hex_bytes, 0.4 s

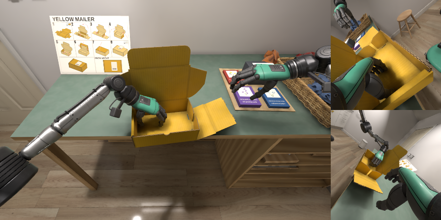R 286 353 412, -39 91 12, -91 -40 7, 73, tips 15 3 124, 21 89 125, 4 94 125, -13 92 121, -28 96 106. L -58 482 373, 0 100 2, -100 0 -2, 60, tips 15 -9 124, 21 -83 125, 4 -84 125, -13 -85 121, -27 -87 109. Base. Head 0 41. Camera 1319, 0 73 68, 100 0 0

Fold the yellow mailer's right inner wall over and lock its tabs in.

78469794076A76778164580082E8027FF7FC7FD8017DD7FE8007C78007FC77881C800800800800800800627800800800800800800800800800800800800800800800800800800800800
